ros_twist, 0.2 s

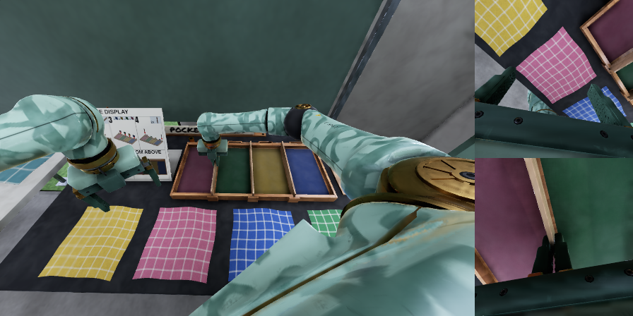R 546 -226 854, 2 -2 -100, -59 -81 1, 5. L 440 52 1032, 0 0 -100, 0 -100 0, 110. Base. Head -35 48. Camera 126 -45 1385, 55 -38 -74, -58 -82 0

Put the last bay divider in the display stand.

right_twist: {linear: {x: -0.001, y: 0.002, z: -0.018}, angular: {x: 0.00, y: 0.00, z: 0.00}}
right_gripper: {position: 0.000}
left_twist: {linear: {x: 0.000, y: 0.000, z: 0.000}, angular: {x: 0.00, y: 0.00, z: 0.00}}
left_gripper: {position: 0.110}
cmd_vel: {linear: {x: 0.000, y: 0.000}, angular: {z: 0.00}}
head: {pan: 0.00, tilt: 0.00}
